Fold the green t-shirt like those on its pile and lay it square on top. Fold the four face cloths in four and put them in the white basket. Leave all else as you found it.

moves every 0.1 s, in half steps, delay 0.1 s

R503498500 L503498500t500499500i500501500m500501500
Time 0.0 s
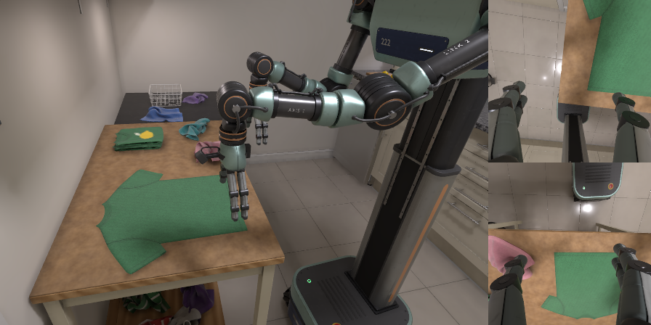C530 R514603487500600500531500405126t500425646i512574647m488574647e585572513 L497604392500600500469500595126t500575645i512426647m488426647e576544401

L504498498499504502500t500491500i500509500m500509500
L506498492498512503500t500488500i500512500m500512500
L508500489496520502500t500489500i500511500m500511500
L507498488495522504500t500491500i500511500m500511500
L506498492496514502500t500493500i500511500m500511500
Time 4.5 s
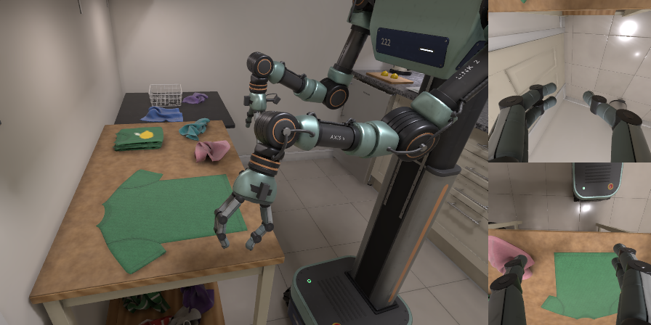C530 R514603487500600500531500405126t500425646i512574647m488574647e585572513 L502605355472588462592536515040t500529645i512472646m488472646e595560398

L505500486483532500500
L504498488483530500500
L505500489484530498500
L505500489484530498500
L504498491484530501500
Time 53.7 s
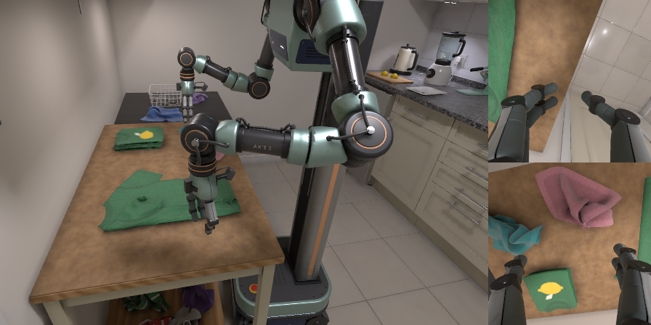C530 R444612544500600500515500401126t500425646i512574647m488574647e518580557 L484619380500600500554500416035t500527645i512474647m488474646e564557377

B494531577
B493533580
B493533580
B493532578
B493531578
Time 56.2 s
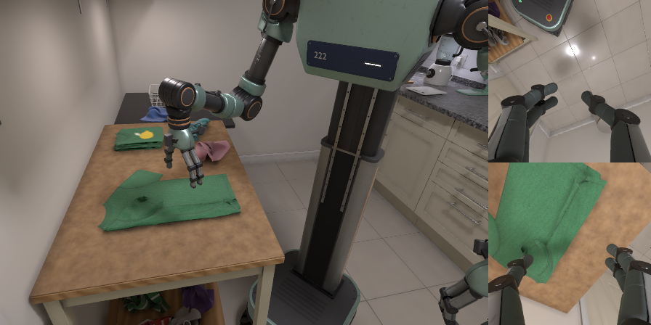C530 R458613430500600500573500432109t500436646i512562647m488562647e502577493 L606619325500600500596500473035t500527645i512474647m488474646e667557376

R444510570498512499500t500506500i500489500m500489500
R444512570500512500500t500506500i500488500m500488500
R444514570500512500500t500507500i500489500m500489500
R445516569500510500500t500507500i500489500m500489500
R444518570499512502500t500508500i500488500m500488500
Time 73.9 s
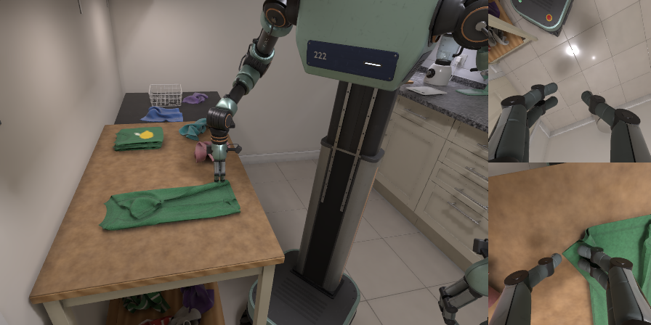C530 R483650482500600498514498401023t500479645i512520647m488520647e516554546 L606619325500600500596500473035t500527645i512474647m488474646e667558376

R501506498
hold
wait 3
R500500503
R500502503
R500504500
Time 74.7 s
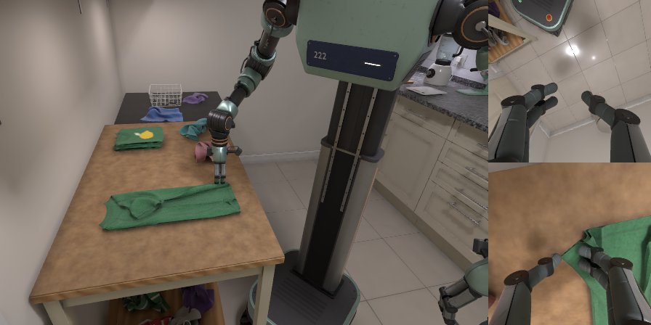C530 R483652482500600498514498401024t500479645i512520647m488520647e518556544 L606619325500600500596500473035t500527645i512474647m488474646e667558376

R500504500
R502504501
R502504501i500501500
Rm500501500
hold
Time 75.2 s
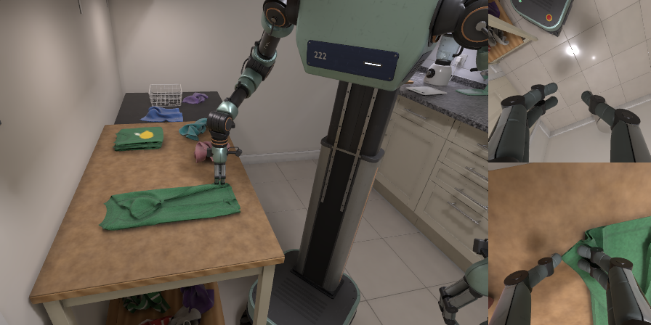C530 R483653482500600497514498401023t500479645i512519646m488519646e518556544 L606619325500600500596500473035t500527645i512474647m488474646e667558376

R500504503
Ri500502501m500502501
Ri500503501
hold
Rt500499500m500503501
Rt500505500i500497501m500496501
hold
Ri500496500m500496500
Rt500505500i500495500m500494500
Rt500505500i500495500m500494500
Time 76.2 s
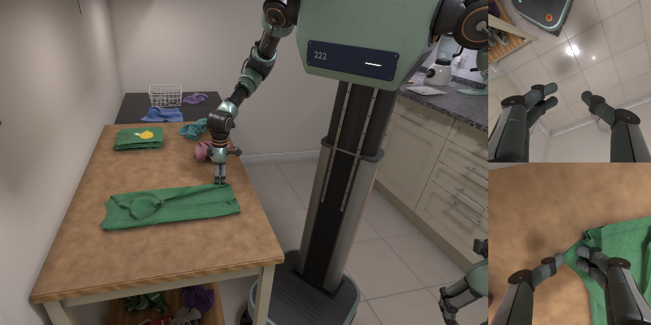C530 R483652482500600497514497401016t500483645i512517647m488517647e518556544 L606619325500600500596500473035t500527645i512474647m488474646e667558376

hold
Rt500505500i500495500m500499499
Rt500505500i500495500
Rt500505500i500494500
Rt500505500i500499500
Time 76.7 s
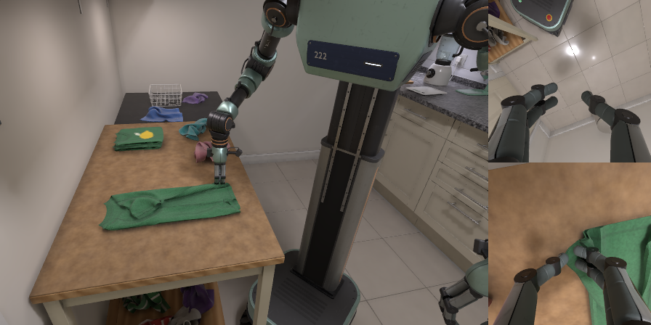C530 R483652481500600497514497401007t500490645i512514647m488515646e518556544 L606619325500600500596500473035t500527645i512474647m488474646e667558376

Rt500505500
Rt500505500i500499499
Rt500505500m500501500
Rt500509496i500490497m500493498
Rt500517489i500482493m500485494
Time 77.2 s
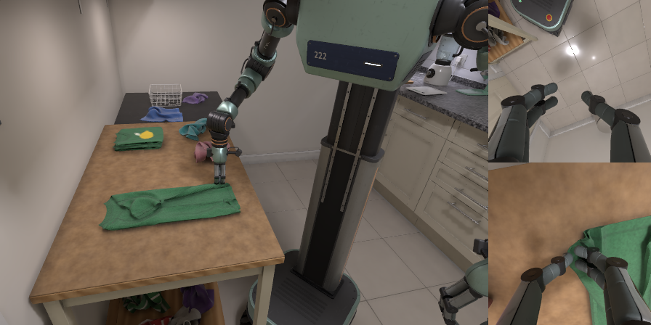C530 R483652481500600497514497401001t500497646i512515647m488515646e518556544 L606619325500600500596500473035t500527645i512474647m488474646e667558376

Rt500523484i500476490m500478491
hold
Rt500516489m500486494
R500502503i500483492
R500504503
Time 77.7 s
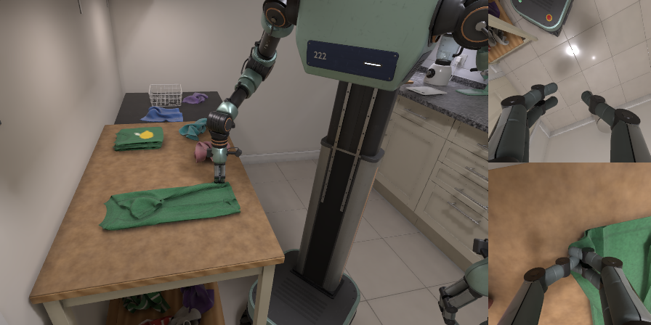C530 R483653482500600498514498401000t500505641i512506644m488505643e518556544 L606619325500600500596500473035t500527645i512474647m488474646e667558376

hold
hold
R500504503
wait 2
R500496503503496502500
R502488501505490504500
R504478495508484503500
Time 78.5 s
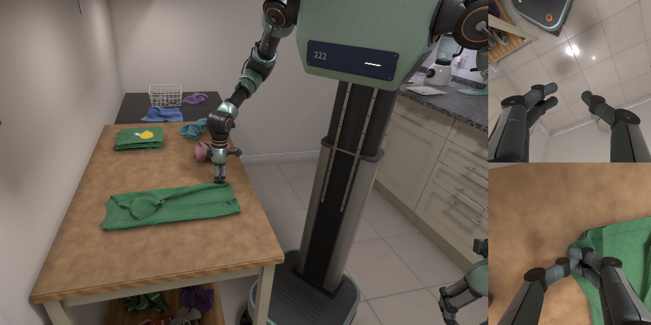C530 R483653482500600499515499401000t500505641i512506644m488505643e519557543 L606619325500600500596500473035t500527645i512474647m488474646e667558376

R505470489508478503500
R507468483506476505500
R510472480506478505500
R512476477505478504500
R513480472505478504500
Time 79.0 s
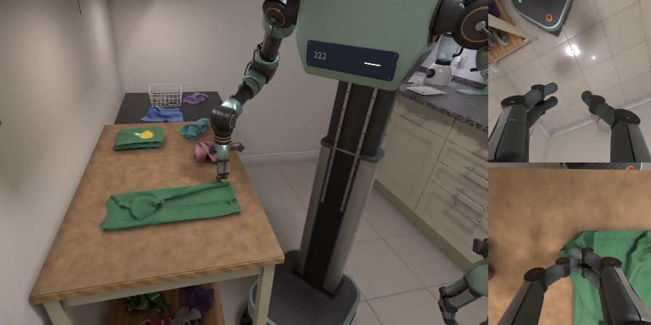C530 R485646479496600505533506406000t500505641i512506644m488505643e522559541 L606619325500600500596500473035t500527645i512474647m488474646e667558376

R514488471505478504500t500514490
R515494469506478505500
R515498469506478505500t500512491i500486493m500490495
R515502469508476503500t500506495i500491496m500495498
R514510471508474503500t500500499i500496499m500499500
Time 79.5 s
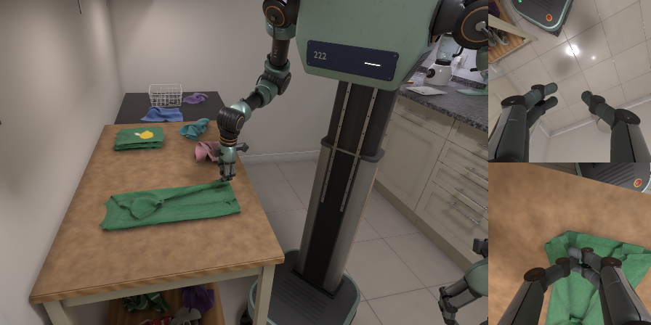C530 R488643470491599508552512415000t500505641i512506644m488505643e535568531 L606619325500600500596500473035t500527645i512474647m488474646e667558376

R512518474508476503500t500495502i500501501m500505502
R510524480508474503500t500493503i500503502m500507503
R508528486508474503500t500493502
R504524491506480502500m500506502
R501518498504486501500
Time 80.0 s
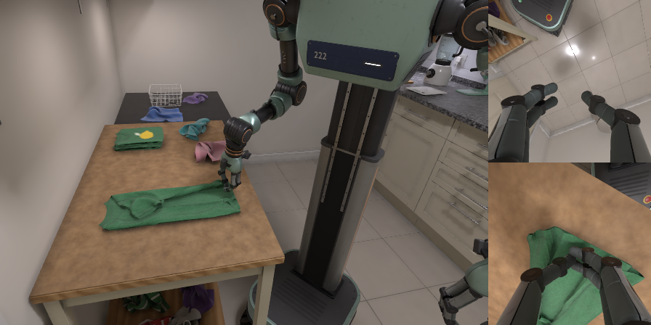C530 R491648464485598513571520432000t500499642i512508646m488510646e548573517 L606619325500600500596500473035t500527645i512474647m488474646e667558376

R500510503t500508496i500493497m500494497
Rt500518490i500486493m500485493
Rt500522486i500482490m500481491
Rt500493504i500499502m500500503
Rm500501503
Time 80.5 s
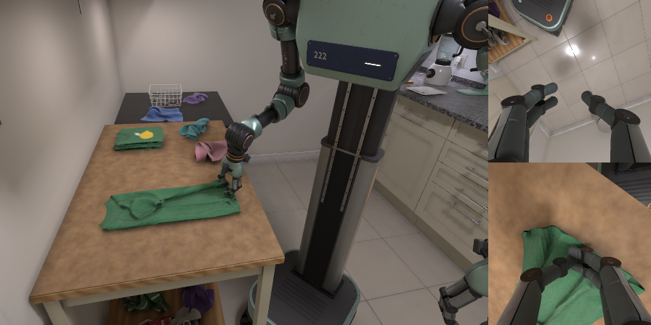C530 R492651463484598514575521437000t500503640i512505645m488507644e549574515 L606619325500600500596500473035t500527645i512474647m488474646e667558376

hold
R499500502t500496501i500499500m500499500
R496500502t500500499i500498499m500498499
Rt500510494i500491495m500491495
R499500502t500519489i500484491m500484492
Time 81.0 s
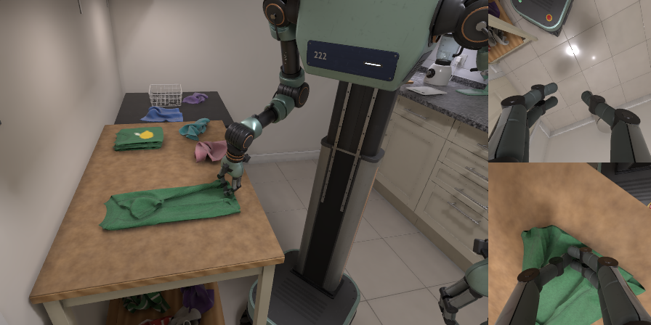C530 R491651463484598514575521437000t500495644i512505647m488507647e549574515 L606619325500600500596500473035t500527645i512474647m488474646e667558376

Rt500520487i500483490m500483491
Rt500512493i500489494m500490495
R498494503497502498500t500507495i500493496m500494497
R495486506494506495500t500494500i500505500m500505500
R493478512490512490500t500479503i500518502m500518502
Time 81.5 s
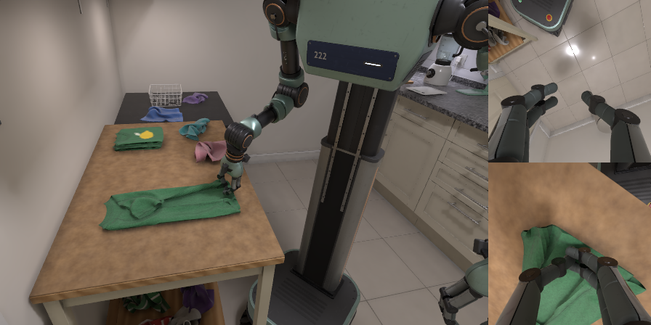C530 R491650463485598513574520436000t500499642i512503645m488504645e548574516 L606619325500600500596500473035t500527645i512474647m488474646e667558376

R490470517483518485500t500476503i500522502m500522502
R486472522482522484500t500478503i500520502m500518502
R484480525483526485500t500489501i500511500
R484490528490530490500i500504500
R484496533496532495500m500501500
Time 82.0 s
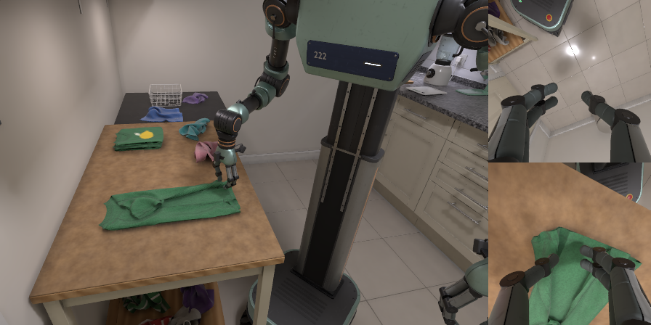C530 R488644467498600502563503422033t500474645i512524647m488524647e530567532 L606619325500600500596500473035t500527645i512474647m488474646e667558376

R483498537498534499500
R482500539500534500500t500501501
R482502539500534500500i500499500m500499500
R482504534498534499500
R488514526496530499500
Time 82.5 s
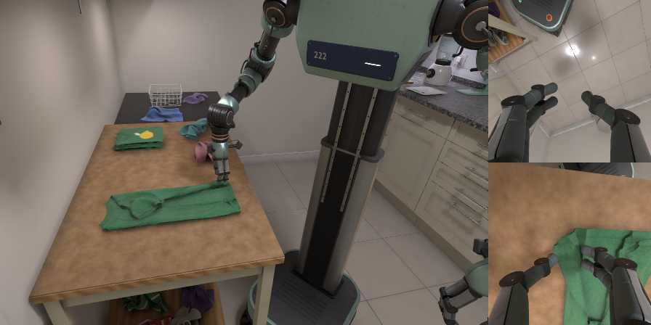C530 R483644477500600500535500406034t500474645i512525647m488525647e516556543 L606619325500600500596500473035t500527645i512474647m488474646e667558376

R494528518496524499500
R497534510497514500500
R499528504
R500518503
R500508500500500500500
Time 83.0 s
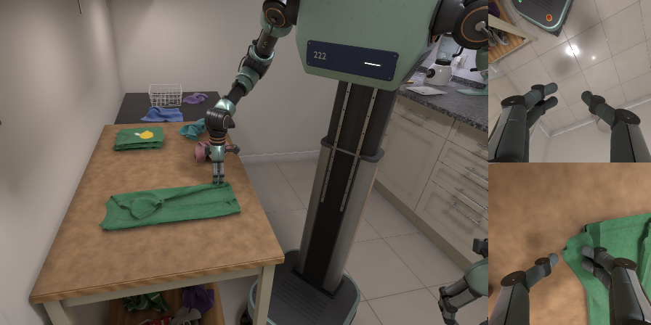C530 R481651481500600497517497402033t500474646i512525647m488524647e516555544 L606619325500600500596500473035t500527645i512474647m488474646e667558376

hold
hold
hold
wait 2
R502502501i500500499
R500504503
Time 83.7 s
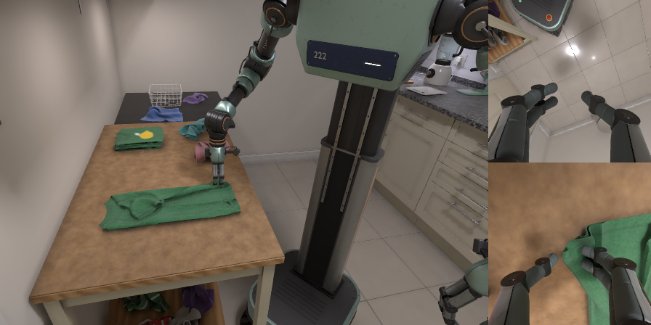C530 R481652481500600497517497402033t500474646i512524647m488524647e516556543 L606619325500600500596500473035t500527645i512474647m488474646e667558376

hold
Rm500501500
R500502500
hold
Ri500500501
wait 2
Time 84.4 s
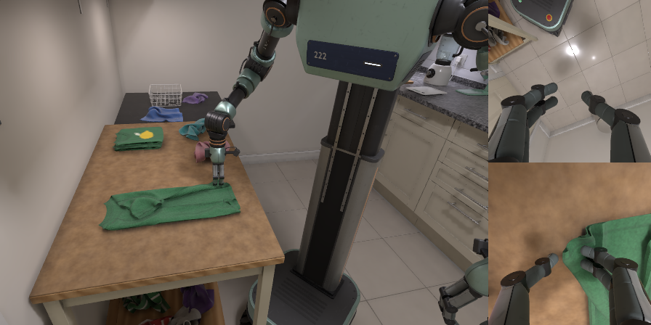C530 R481652481500600497517497402032t500474646i512524646m488524646e517557543 L606619325500600500596500473035t500527645i512474647m488474646e667558376

Rt500506500i500496501m500496501
R500504503i500496500m500496500
Rt500506500i500495500m500495500
R500502503t500506500i500495500m500494500
Rt500506500i500495500
R500504503t500506500i500495500m500495500
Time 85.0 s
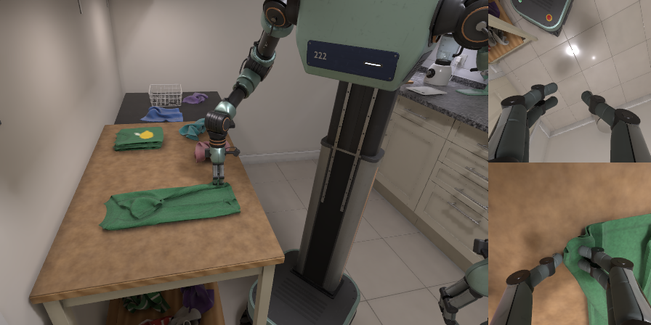C530 R481652481500600497517497402021t500482646i512520647m488519647e517557543 L606619325500600500596500473035t500527645i512474647m488474646e667558376

Rt500506500i500495500m500494500
Rt500506500i500495500
Rt500506500i500494500m500494500
Rt500506500i500494500m500496500
R500506507t500506499i500494499m500498499
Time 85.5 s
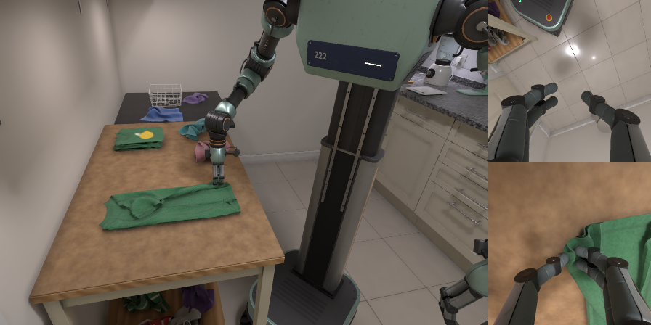C530 R481652480500600497517497402008t500490646i512515647m488516648e517557543 L606619325500600500596500473035t500527645i512474647m488474646e667558376

Rt500506500i500494500
Rt500506500i500494500
R500504507t500503500i500499500
Rt500510495i500490496m500490497
Rt500519488i500481492m500482493
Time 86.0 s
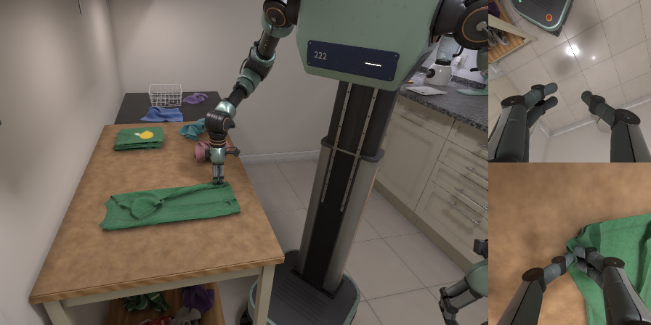C530 R481652480500600497517497402000t500497646i512513648m488515647e517557543 L606619325500600500596500473035t500527645i512474647m488474646e667558376

Rt500525483i500476488m500477490
Ri500477489
R499504504t500523484
hold
hold
R499506504
hold
R499504504
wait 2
R500496503504498501500
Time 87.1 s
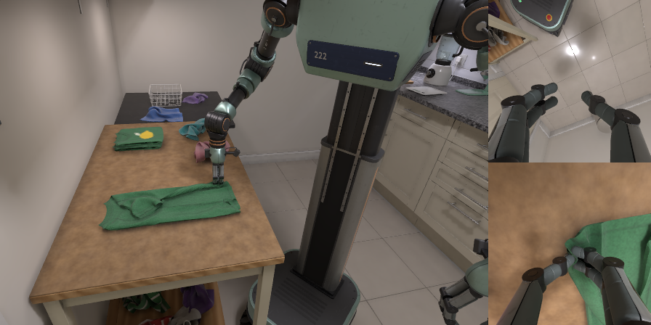C530 R481653481500600497517497402000t500499644i512510646m488512646e517557543 L606619325500600500596500473035t500527645i512474647m488474646e667558376

R502488501508494503500
R504478495509490504500
R505472489509488504500
R510472483509486504500
R513474479508486503500
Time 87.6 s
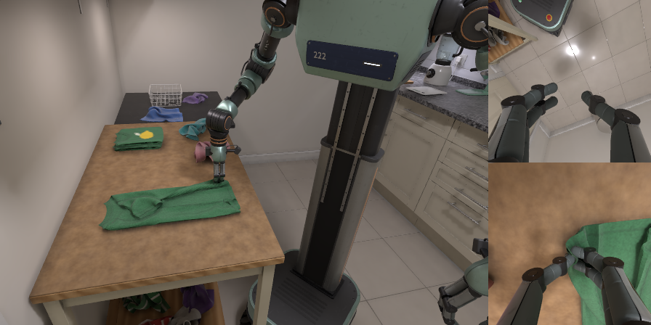C530 R482648480498600503524504403000t500499644i512510646m488512646e519559542 L606619325500600500596500473035t500527645i512474647m488474646e667558376

R513478475508488503500
R513484472508488503500
R514490471508486503500
R516494472508486503500
R517500470508486503500
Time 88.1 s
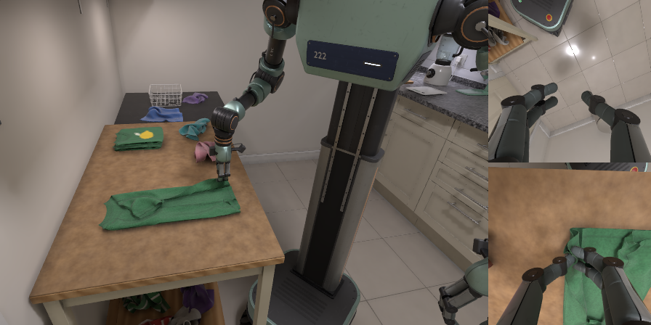C530 R485643473494599510536512407000t500499644i512510646m488512646e529567533 L606619325500600500596500473035t500527645i512474647m488474646e667558376

R517504470508486503500
R514510473508488503500
R513518475508486503500
R510524480508484503500
R508526486509486501500
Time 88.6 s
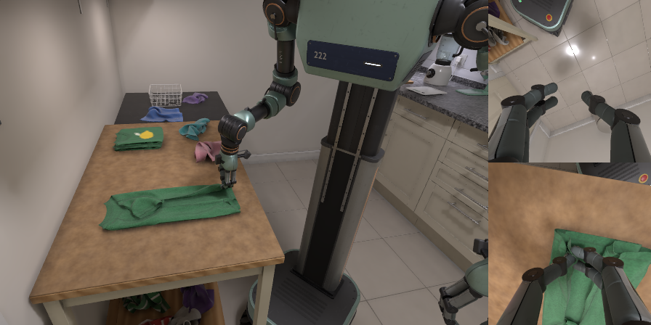C530 R489646465489598516547519414000t500499644i512510646m488512646e543574517 L606619325500600500596500473035t500527645i512474647m488474646e667558376

R506524492506488502500
R502518497504492501500
R502510501502496501500
hold
R500500503500500500500
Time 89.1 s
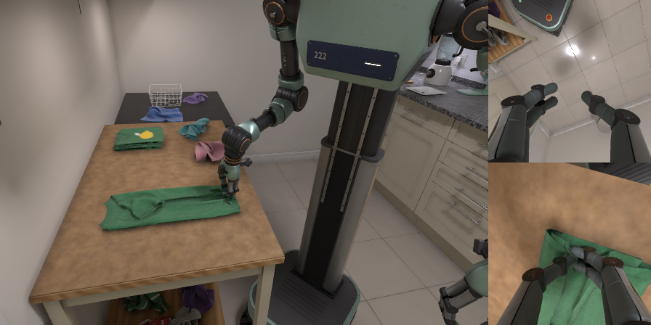C530 R491651462486597520555525420000t500499644i512510646m488512646e548576510 L606619325500600500596500473035t500527645i512474647m488474646e667558376

hold
Ri500479490m500480491
R500498500495500496500t500513490i500486493m500487494
R501498498492500494500t500493498i500501498m500500498
R502498497490500493500t500479501i500511500m500509501
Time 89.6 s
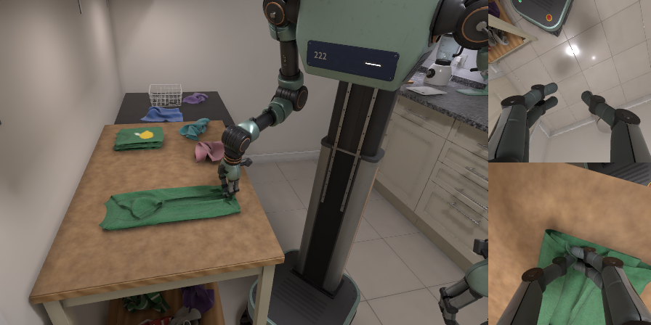C530 R491651462488598519556522420000t500499644i512509646m488511645e547576511 L606619325500600500596500473035t500527645i512474647m488474646e667558376

R505498496490500493500t500477502i500514501m500512502
R504498498489500495500t500481502i500513502m500512502
R504498498489500495500t500492501i500506501m500506501
R502498497490500493500t500499500m500502500
R502498497492500494500
